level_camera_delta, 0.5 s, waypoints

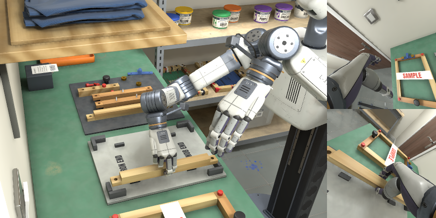R 50 856 936, 0 100 0, 35 0 -94, 25, tips 15 25 124, 23 64 125, 6 64 125, -10 43 56, -22 42 51. L 167 513 672, 0 100 0, 72 0 70, 96, tips 15 12 123, 21 -106 124, 4 -106 125, -13 -107 122, -28 -104 102. Base. Camera 924, 3 56 83, 100 -5 0

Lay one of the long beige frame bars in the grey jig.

R502506498498500499485t502521494i499489497m500491496r500500500l501499501 L500500500 B500500500
